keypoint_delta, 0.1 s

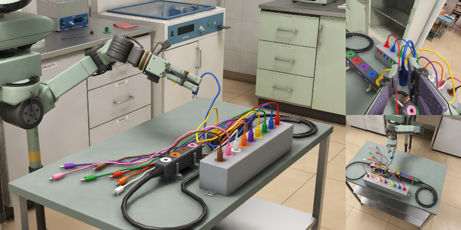R 67 494 1678, 91 39 -12, 0 -29 -96, 14. Base. Camera 1576, 0 33 94, 100 -1 0

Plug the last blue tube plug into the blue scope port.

R536522530512463487510473514 B500500500
